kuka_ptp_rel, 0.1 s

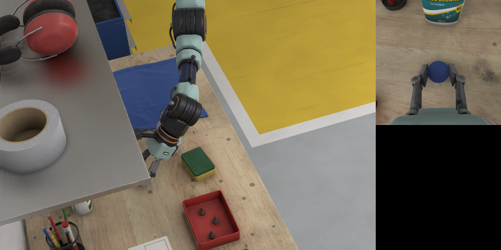R joints -68 55 30 -39 -67 -109, 379 588 29, 66 9 -75, 13 -99 0, 45. Torso joints 295. Base. Camera 504 1769 1321, -17 -70 -69, -95 31 -9

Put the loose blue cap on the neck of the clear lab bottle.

PTP_REL {A1 -0.03, A2 -0.04, A3 0.40, A4 0.09, A5 -0.29, A6 -0.22}
GRIP(36.1)
SET_torso({t1 9.2})
